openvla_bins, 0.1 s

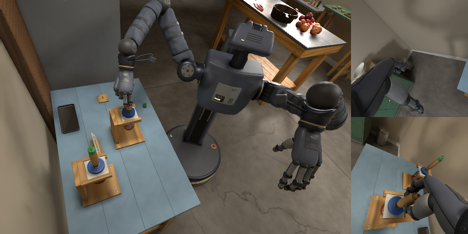R -207 -71 865, -17 63 76, 2 77 -64, 18, tips 13 29 124, 24 62 125, 7 63 125, -10 43 56, -22 41 51. L 304 143 569, -19 62 76, 16 -74 65, 96, tips 15 12 123, 21 -106 124, 4 -106 125, -13 -107 122, -28 -104 102. Base. Camera 915, 19 -62 -76

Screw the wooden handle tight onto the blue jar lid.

128 128 128 128 128 128 8 128 127 129 128 128 128 128 128 128 128 128 128 128 128 128 128 128 128 128 128 128 255 128 128 128 128 128 128 128 128 128 128 128 128 128 128 128 128 128 128
